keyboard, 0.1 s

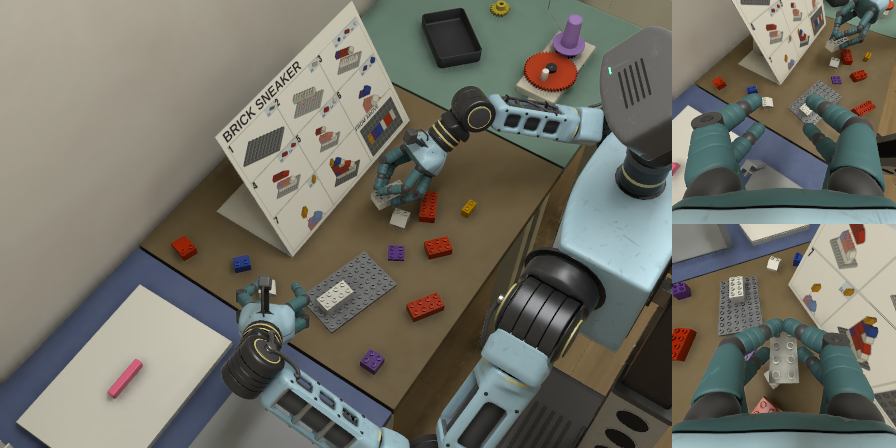R 70 1339 979, -72 58 -39, -48 0 88, 0, tips 19 -7 130, 19 6 130, -19 22 131, -19 -23 131. L -119 1237 690, 7 57 82, 100 -1 -9, 44, tips 19 30 131, 19 -30 131, -19 -31 131, -19 30 131. Base. Camera 1446, -2 83 56, 100 2 0

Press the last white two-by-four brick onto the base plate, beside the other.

R> a8 f2 s20 q1
